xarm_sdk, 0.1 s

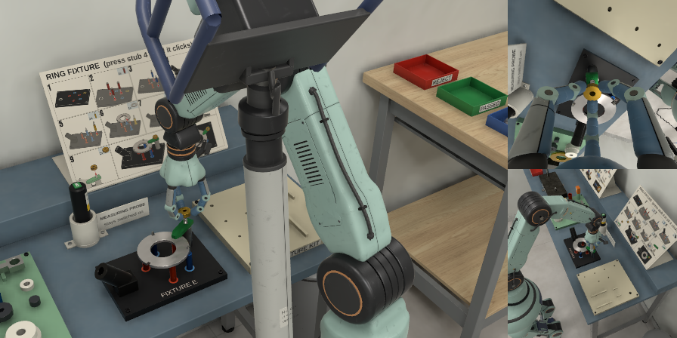R 453 90 101, 0 0 -100, -100 5 0, 23, tips 0 -19 147, 16 9 147, -18 10 146. Base. Camera -555 562 978, 69 -45 -57, -53 -85 2
arm.set_servo_cartesian([453.0, 90.5, 101.2, 179.9, 0.1, -92.7])
arm.set_gripper_position(136)
arm.move_thumb(0.0, -18.9, 146.6)
arm.move_index(16.4, 9.4, 146.8)
arm.move_middle(-17.5, 10.2, 146.2)
base.move(0.0, 0.0, 0.0)

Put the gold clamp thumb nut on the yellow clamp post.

arm.set_servo_cartesian([453.7, 89.2, 99.3, 180.1, -0.9, -92.7])
arm.set_gripper_position(44)
arm.move_thumb(0.0, -9.6, 142.4)
arm.move_index(4.2, 1.5, 140.6)
arm.move_middle(-6.3, 4.0, 141.0)
base.move(0.0, -0.1, 0.0)
